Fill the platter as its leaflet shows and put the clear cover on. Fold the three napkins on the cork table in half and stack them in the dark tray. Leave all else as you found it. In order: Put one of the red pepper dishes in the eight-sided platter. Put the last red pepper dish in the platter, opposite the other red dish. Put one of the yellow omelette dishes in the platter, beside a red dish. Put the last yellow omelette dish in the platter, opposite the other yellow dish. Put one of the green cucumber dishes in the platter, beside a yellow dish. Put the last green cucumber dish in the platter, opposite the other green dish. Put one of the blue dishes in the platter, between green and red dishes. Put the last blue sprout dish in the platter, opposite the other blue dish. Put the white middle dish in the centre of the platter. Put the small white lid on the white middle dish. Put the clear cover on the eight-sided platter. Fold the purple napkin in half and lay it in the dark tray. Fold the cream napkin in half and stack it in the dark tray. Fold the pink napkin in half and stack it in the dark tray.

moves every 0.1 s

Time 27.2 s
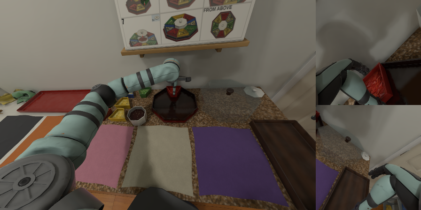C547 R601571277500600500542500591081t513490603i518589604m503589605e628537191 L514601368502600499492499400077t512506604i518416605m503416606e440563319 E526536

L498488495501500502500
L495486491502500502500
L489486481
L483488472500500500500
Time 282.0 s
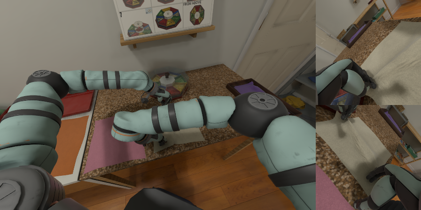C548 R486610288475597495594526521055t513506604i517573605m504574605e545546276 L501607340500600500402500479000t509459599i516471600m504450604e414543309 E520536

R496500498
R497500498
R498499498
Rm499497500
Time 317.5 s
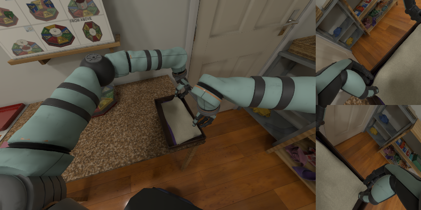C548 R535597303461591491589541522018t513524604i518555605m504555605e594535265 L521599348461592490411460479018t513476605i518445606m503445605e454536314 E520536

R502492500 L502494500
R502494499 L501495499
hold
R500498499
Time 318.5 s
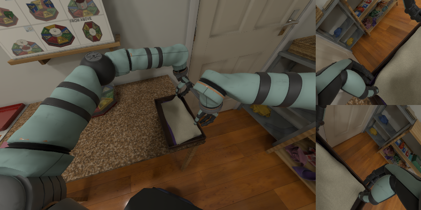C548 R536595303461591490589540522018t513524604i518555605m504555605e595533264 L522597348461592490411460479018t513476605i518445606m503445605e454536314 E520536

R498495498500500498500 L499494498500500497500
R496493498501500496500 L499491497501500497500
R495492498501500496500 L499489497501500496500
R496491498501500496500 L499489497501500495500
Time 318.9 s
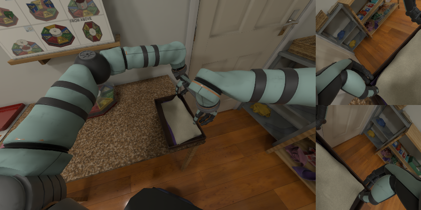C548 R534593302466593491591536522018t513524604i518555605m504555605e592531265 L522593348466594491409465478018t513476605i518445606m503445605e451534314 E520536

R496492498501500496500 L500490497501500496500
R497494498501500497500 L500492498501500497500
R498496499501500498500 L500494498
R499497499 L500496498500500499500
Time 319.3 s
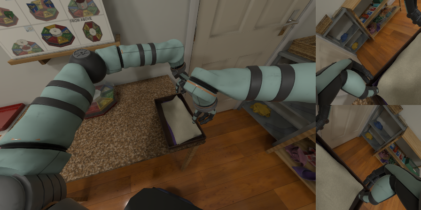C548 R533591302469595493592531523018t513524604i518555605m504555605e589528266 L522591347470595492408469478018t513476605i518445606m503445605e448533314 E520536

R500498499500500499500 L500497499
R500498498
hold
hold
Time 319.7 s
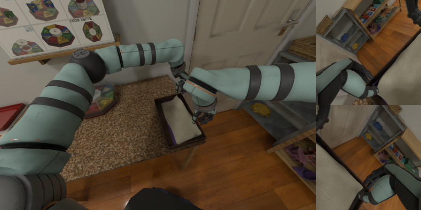C548 R533591302470595492592531523018t513524604i518555605m504555605e589527266 L522591348470595492407469478018t513476605i518445606m503445605e448533314 E520536

L498499499501500499500t500496500i500503500m500503500
L497499499501500497500t500494500i500506500m500505500
L494500499501500494500t500494500
L491501499502500492500t500495500i500505500m500505500
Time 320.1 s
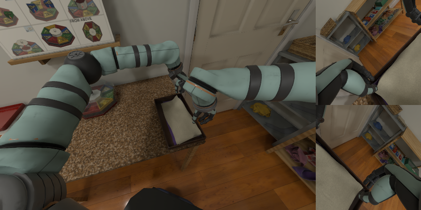C548 R533591302470595492592531523018t513524604i518555605m504555605e588527266 L520591348477597494406476477008t513471605i518450606m503450605e444534314 E520536

L488501500502500490500t500496499i500503499m500501500
L486501500502500489500t500492497i499506498m500503499e472507498
L486502500503500488500t499500500i500501500m500502500
L486504499503500488500
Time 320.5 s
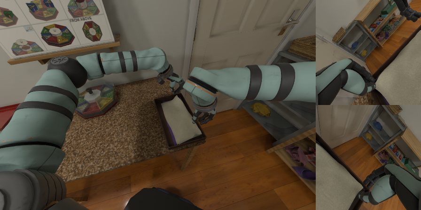C548 R533590302470595492592531523018t513524604i518555605m504555605e589527266 L515593348494600498403493477000t513466604i518454605m503453605e432536313 E520536

L488508500503500489500t500503501
L491511500502500490500
L494513499501500492500
L496513499501500493500
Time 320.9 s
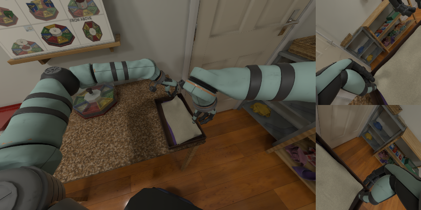C548 R533590302470595492592531523018t513524604i518555605m504555605e589527266 L512598349508600501403508477003t513468604i518453605m503453605e422542312 E520536

L500511500501500495500
L502509500501500496500
L504508500501500497500
L505506500501500498500
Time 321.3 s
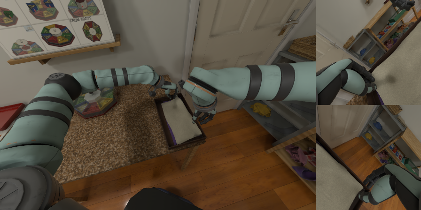C548 R533590302470595492592531523018t513524604i518555605m504555605e589527266 L513603349513599503404513477003t513468604i518453605m503453605e421547311 E520536

L506504500
L507503501
L508502501
L508502500
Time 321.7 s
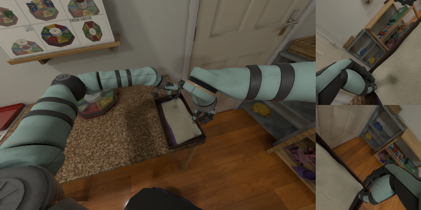C548 R533590302470595492592531523018t513524604i518555605m504555605e589527266 L516605350514599503404514477003t513468604i518453605m503453605e423549312 E520536

L507501500
L507501500
L506501500
L506501500
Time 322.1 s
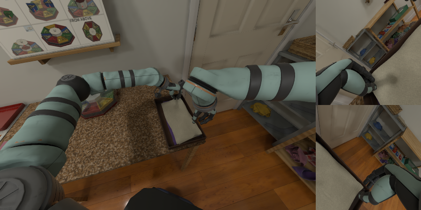C548 R533590302470595492592531523018t513524604i518555605m504555605e589527266 L518606351514599503404514477003t513468604i518453605m503453605e426550313 E520536

L506501500
L505501500
L504501500
L503500499
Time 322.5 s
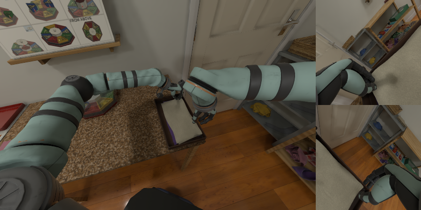C548 R533590302470595492592531523018t513524604i518555605m504555605e589527266 L521607352514599503404514477003t513468604i518453605m503453605e428551313 E520536

L503499498
L502499499
hold
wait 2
Rt500494500i500506500m500506500 L500497498t500506500i500494500m500494500
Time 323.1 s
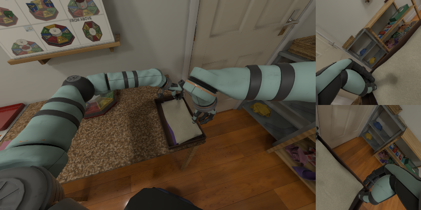C548 R533590302470595492592531523018t513524604i518555605m504555605e589527266 L521608352514599503404514477003t513468604i518453605m503453605e429552313 E520536

R499498499t500489500i500511500m500511500 L500495498t500511500i500489500m500488500
R498497498501500499500t500484500i500516500m500516500 L500492498500500501500t500516500i500484500m500485500
R497497497501500498500t500484500i500516500m500516500 L500489498t500518500i500482500m500483500
R496497497501500497500 L499487497499500502500t500519500i500482500m500482500
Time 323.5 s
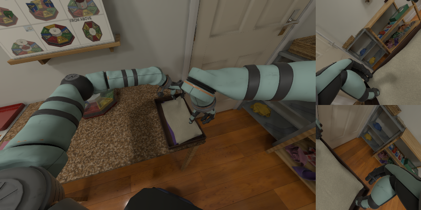C548 R532590302472596493593529523049t512509605i518570606m504570605e587526267 L521605352513599503404513477033t513483604i518437606m503438605e429550313 E520536

R495496497501500496500 L498486497499500503500t500514500i500487500e504488501
R494496496501500496500 L497484497500500503500m500492500e502487500
R492496495501500497500 L495483496500500503500
R490496495501501496500 L493482494499500502500
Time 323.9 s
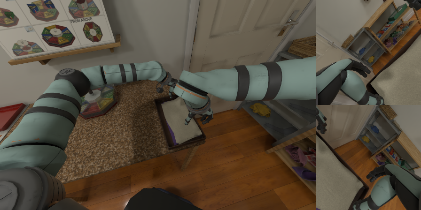C548 R530589301477597495594524523060t512503605i518575605m504575605e583524268 L519599351509600502403509477059t513497605i518425606m503425605e428545313 E520536

R488496494501500495500 L491482493499500502500
R485495494501500495500 L487482493500500503500
R483495493501500495500 L484482492499500503500
R480495492502500494500 L480483490499500503500
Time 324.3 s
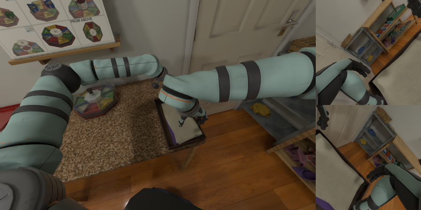C548 R524588299484599496596517523060t512503605i518576605m504575605e574521270 L515593348505600501403506477060t513497604i518424606m503424605e423539312 E520536

R478495491502500494500e471499506 L477486489
R477496491502500494500e468499505 L475489489499500502500
R477497491502500494500e467497503 L474492489499500502500
R479496492501500494500 L477494490499500502500
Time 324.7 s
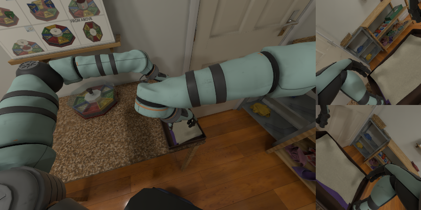C548 R514587295495600499597505524060t512503605i518576605m504575605e560519272 L503587344502600500403502476060t513497604i518424606m503424605e414535307 E520536

R483496494501500496500 L482495492499500502500
R490498495501500497500 L488496494
R495499496 L494497496
L498498498
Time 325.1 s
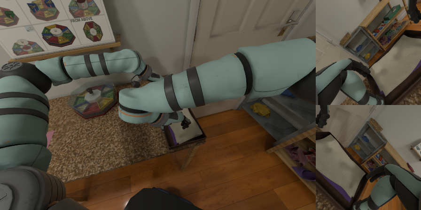C548 R509586294500600500597500524060t512503605i518576605m504575605e553518272 L497586342501600500403501476060t513497604i518424606m503424605e409534305 E520536

hold
hold
hold
L501500498500500502500
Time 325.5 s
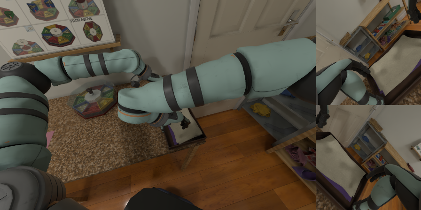C548 R508586294500600500597500524060t512503605i518576605m504575605e552518272 L496586341500600499403500476060t513497604i518424606m503424605e409534305 E520536

L503503498500500504500
L507507498499500506500
L509511498498500509500
L511514498497500511500
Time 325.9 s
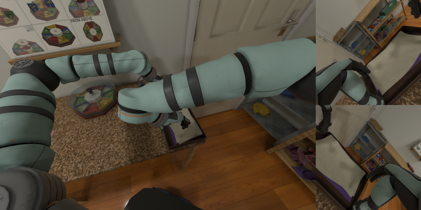C548 R508586294500600500597500524060t512503605i518576605m504575605e552518272 L499591341489599497403489476060t513497604i518424606m503424605e414534307 E520536

L511516498497500513500
L512517497498500513500
L512517497498500512500e533500510
L509514498498500510500
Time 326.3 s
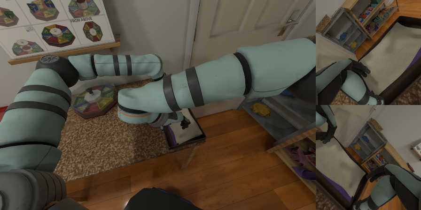C548 R508586294500600500597500524060t512503605i518576605m504575605e552518272 L503599341471595492407470478060t513497604i518424606m503424605e427534312 E520536

L507511498499500508500
L505509498499500505500
L502507498500500503500
L501506498
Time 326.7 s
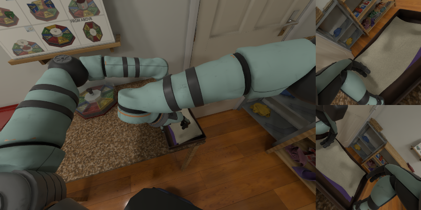C548 R508586294500600500597500524060t512503605i518576605m504575605e552518272 L504604340464593491410463478060t513497604i518424606m503424605e433535314 E520536

L501505499500500500500
L501505499
L500504498
L498503498
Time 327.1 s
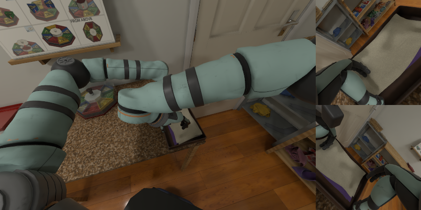C548 R508586294500600500597500524060t512503605i518576605m504575605e552518272 L504606340464593491410463478060t513497604i518424606m503424605e433537314 E520536

L496501498
L495499497
L495498497
L495498498
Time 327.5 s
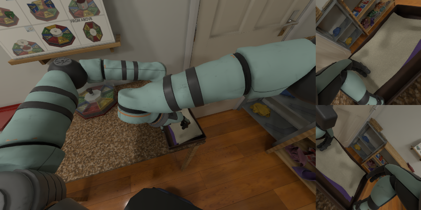C548 R508586294500600500597500524060t512503605i518576605m504575605e552518272 L502607340464593491410463478060t513497604i518424606m503424605e431537314 E520536

L495498498
L496498497
L497499498
L498499498
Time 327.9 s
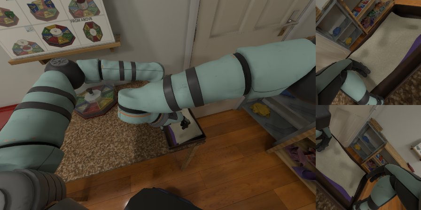C548 R508586294500600500597500524060t512503605i518576605m504575605e552518272 L500607339464593491410463478060t513497604i518424606m503424605e429537313 E520536

hold
hold
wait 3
L500499499
hold
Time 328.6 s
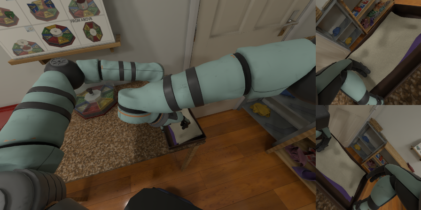C548 R508586294500600500597500524060t512503605i518576605m504575605e552518272 L500607339464593491410463478060t513497604i518424606m503424605e429537313 E520536

L499499498
L497499498
L496499498
L496499497
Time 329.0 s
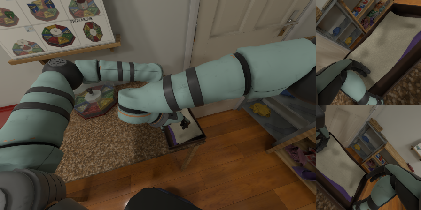C548 R508586294500600500597500524060t512503605i518576605m504575605e552518272 L498607339464593491410463478060t513497604i518424606m503424605e428537313 E520536

L496499497
L496498498
L497498498
L498499498
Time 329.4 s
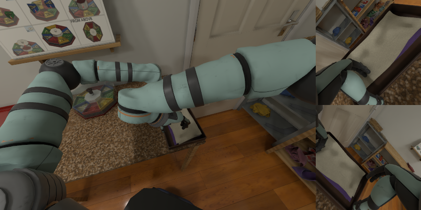C548 R508586294500600500597500524060t512503605i518576605m504575605e552518272 L497607339465593491410463478060t513497604i518424606m503424605e426537312 E520536

R500498499
hold
hold
L499497499
L499496499
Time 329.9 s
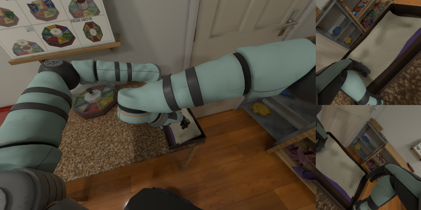C548 R508586294500600500597500524060t512503605i518576605m504575605e552518272 L496607339464593491410463478061t513497604i518424606m503424605e426537312 E520536

L500493498
L501490498
L501488499
L500486500501500498500
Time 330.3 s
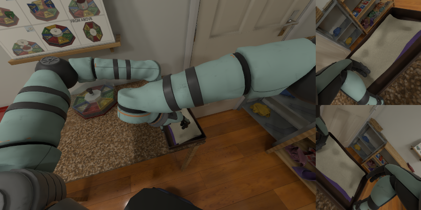C548 R508586294500600500597500524060t512503605i518576605m504575605e552518272 L496603339465593491409464478061t513497604i518424606m503424605e425535312 E520536

L499483500502500494500
L499480501502500491500
L499479502502500489500
L499479502503500488500
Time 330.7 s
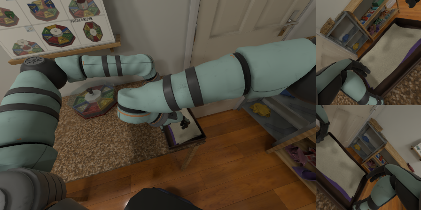C548 R508586294500600500597500524060t512503605i518576605m504575605e552518272 L496595340479598494405478477060t513497604i518424606m503424605e419534309 E520536

L499480502503500487500
L499481502503500488500
L499483501502500489500
L499486501502500491500
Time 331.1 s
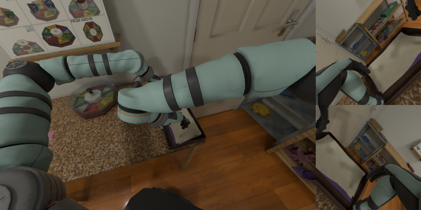C548 R508586294500600500597500524060t512503605i518576605m504575605e552518272 L496588341496600498403496477060t513497604i518424606m503424605e411534306 E520536

L500491500501500494500
L500494500501500497500
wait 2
L501498498
hold
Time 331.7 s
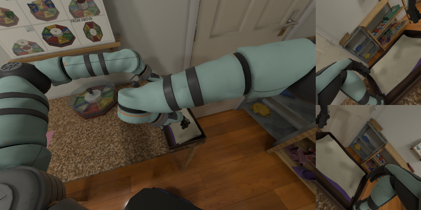C548 R508586294500600500597500524060t512503605i518576605m504575605e552518272 L496586341500600500403500477060t513497604i518424606m503424605e409534305 E520536

hold
B498503500
B495507500
B492512500
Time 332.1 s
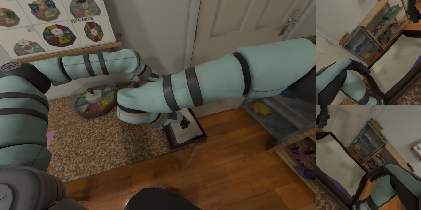C548 R508586294500600500597500524060t512503605i518576605m504575605e551518271 L496586341500600500403500477060t513497604i518424606m503424605e408534304 E520536

B488518500
B485524500
B482528500
B478532500
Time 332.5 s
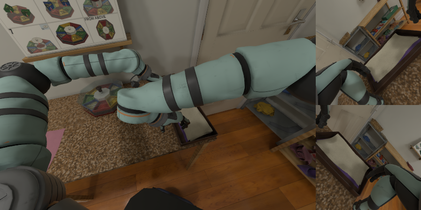C548 R508586293500600500597500524060t512503605i518576605m504575605e554518272 L496586341500600500403500477060t513497604i518424606m503424605e410534305 E520536

B475537500
B473542500
L499498499 B471545500
B468548500
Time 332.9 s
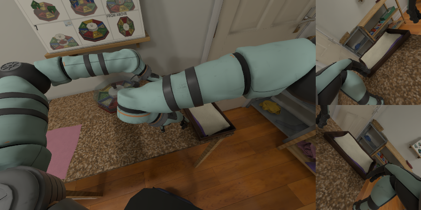C548 R508586294500600500597500524060t512503605i518576605m504575605e552518272 L496586341500600500403500477060t513497604i518424606m503424605e408534305 E520536

B466551501
B465554501
B463556500
B462558500
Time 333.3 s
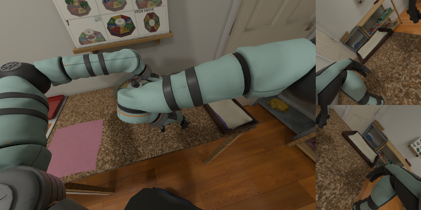C548 R508586294500600500597500524060t512503605i518576605m504575605e556518273 L496586342500600500403500477060t513497604i518424606m503424605e412534305 E520536

B461559500
B460560500
B460560501
B461560501
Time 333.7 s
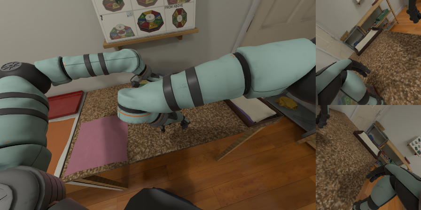C548 R508586294500600500597500524060t512503605i518576605m504575605e556518273 L496586342500600500403500477060t513497604i518424606m503424605e413534306 E520536

B461560500
B462558500
B463556500
B464555500
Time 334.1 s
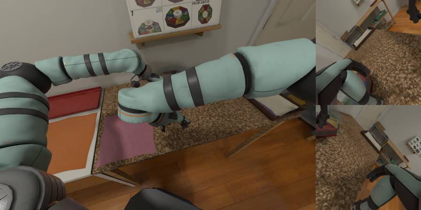C548 R508586294500600500597500524060t512503605i518576605m504575605e556518273 L497586342500600500403500477060t513497604i518424606m503424605e413534306 E520536

B465552500
B467549500
B470546501
B473542501
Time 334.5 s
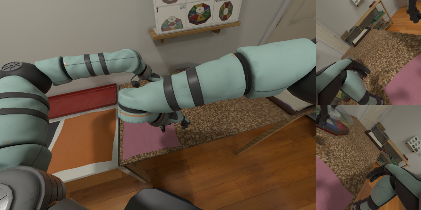C548 R508586294500600500597500524060t512503605i518576605m504575605e556518273 L497586342500600500403500477060t513497604i518424606m503424605e412534306 E520536

B475538500
B478534500
B481529500
B484525500
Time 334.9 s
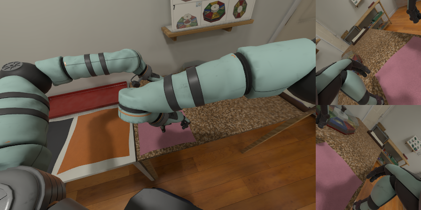C548 R509586294500600500597500524060t512503605i518576605m504575605e555518272 L497586342500600500403500477060t513497604i518424606m503424605e411534305 E520536

B487520500
B490514500
B494509500
hold
